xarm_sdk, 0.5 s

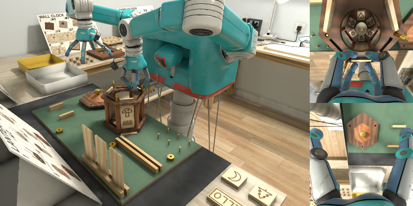R 364 -241 207, -1 0 -100, 72 -69 -1, 126, tips 0 -94 108, 94 0 109, 0 92 111, -94 0 109. L 324 28 153, -6 1 -100, 70 -71 -5, 29, tips 0 22 123, 21 0 123, 0 -21 123, -21 0 123. Base. Camera 836 662 524, -61 -63 -48, -73 68 2
right.set_servo_cartesian([364.0, -240.6, 206.6, -179.7, 0.6, 46.3])
right.set_gripper_position(850)
right.move_thumb(0.0, -93.5, 108.4)
right.move_index(94.4, 0.0, 109.3)
right.move_middle(0.0, 92.1, 110.5)
right.move_ring(-94.3, 0.0, 109.2)
left.set_servo_cartesian([324.1, 27.9, 152.7, -177.3, 2.0, 44.5])
left.set_gripper_position(198)
left.move_thumb(0.0, 21.7, 122.8)
left.move_index(21.2, 0.0, 122.6)
left.move_middle(0.0, -21.1, 123.0)
left.move_ring(-21.4, 0.0, 123.0)
base.move(0.0, 0.0, 0.0)

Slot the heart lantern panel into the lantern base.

right.move_thumb(0.0, -93.6, 108.3)
right.move_index(94.8, 0.0, 108.7)
right.move_middle(0.0, 94.0, 108.8)
right.move_ring(-94.6, 0.0, 108.8)
left.set_servo_cartesian([353.3, 40.5, 199.5, -177.6, 1.6, 44.5])
left.set_gripper_position(200)
left.move_thumb(0.0, 21.6, 122.8)
left.move_index(21.5, 0.0, 122.7)
left.move_middle(0.0, -22.3, 123.1)
left.move_ring(-21.7, 0.0, 123.2)
